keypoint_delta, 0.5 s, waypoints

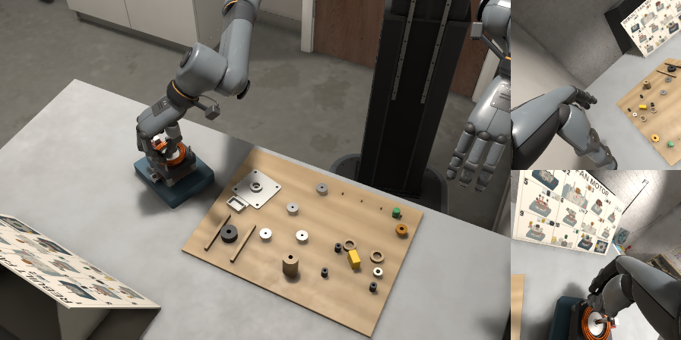R -224 902 797, -2 100 -3, -95 -3 -30, 4, tips 17 36 123, 24 57 125, 6 57 124, -14 43 57. L 333 722 625, 0 100 0, 56 0 83, 96, tips 17 13 122, 29 -106 123, 6 -107 125, -18 -107 121. Base. Camera 1038, -3 77 64, 100 3 0

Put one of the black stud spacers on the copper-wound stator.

R501505500497500502505500505t500507499i500496499m500497499r500500500 L500500500500500500500500500 B500500500
